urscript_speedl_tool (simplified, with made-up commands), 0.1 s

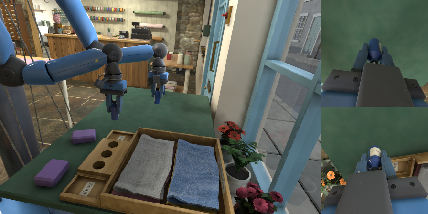R -171 330 698, 0 100 0, 98 0 -17, 31. L 2 337 914, 0 100 0, -98 0 18, 32. Base. Camera 1189, 2 40 91, 100 -6 0

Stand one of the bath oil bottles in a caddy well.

right: speedl(in_tool([-0.115, 0.030, -0.029, 0.00, 0.00, 0.00]), a=5)
right: rq_move(180)
left: speedl(in_tool([0.029, 0.006, -0.022, 0.00, 0.00, 0.00]), a=5)
left: rq_move(180)
set_base([0.000, 0.000, 0.00])
